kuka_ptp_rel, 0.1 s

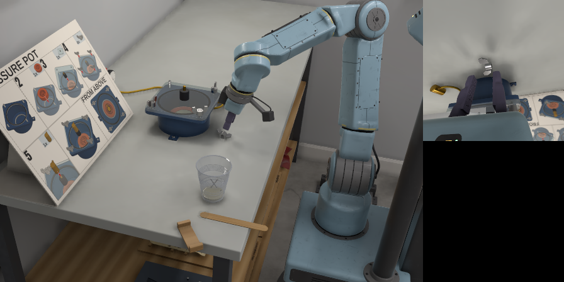R joints 86 22 121 121 -52 73 31, 393 81 51, 26 -1 -96, 4 100 0, 31. Torso joints 256. Camera 132 1173 732, 22 -81 -55, -96 -29 3

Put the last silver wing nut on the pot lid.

; hold
